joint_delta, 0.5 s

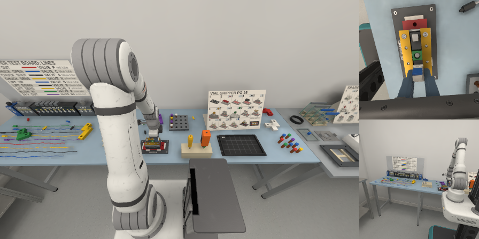R joints 89 21 132 0 27 -89, 69 -378 101, 0 0 -100, 0 -100 0, 17. Torso joints 525. Base. Head -90 46. Camera -77 69 738, 0 -70 -72, -100 0 0

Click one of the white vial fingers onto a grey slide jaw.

R500516501500482500483 E501500
